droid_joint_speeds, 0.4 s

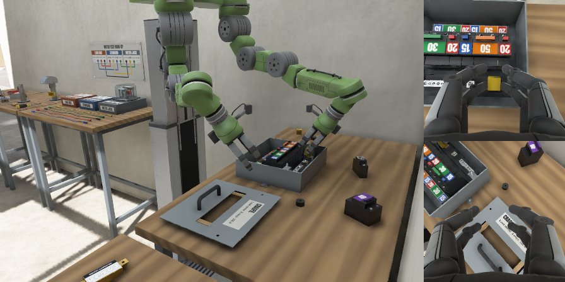R joints 41 -35 93 47 80 -127 53, 455 -336 151, 38 42 -82, 75 -67 0, 51, tips 19 -34 147, 18 34 147, -18 34 147, -18 -34 147. L joints -18 42 31 10 71 -149 -10, 504 18 85, -53 -1 -85, -1 100 0, 25, tips 18 21 146, 18 -21 147, -18 -18 145, -18 17 145. Torso joints 809. Base. Camera 853 -1061 485, -56 76 -32, 81 58 -4

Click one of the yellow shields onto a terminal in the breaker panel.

[0.00, 0.01, -0.01, -0.01, 0.00, 0.00, 0.00, 0.59, 0.000, 0.000, 0.000, 0.000, 0.000, 0.000, 0.000, 0.000, 0.000, 0.000, 0.000, 0.000, 0.00, 0.02, -0.04, 0.01, -0.01, 0.01, -0.01, 0.80, 0.000, 0.000, 0.000, 0.000, 0.000, 0.000, 0.000, -0.005, 0.005, 0.000, 0.008, 0.007, 0.000, 0.000, 0.000, 0.000]
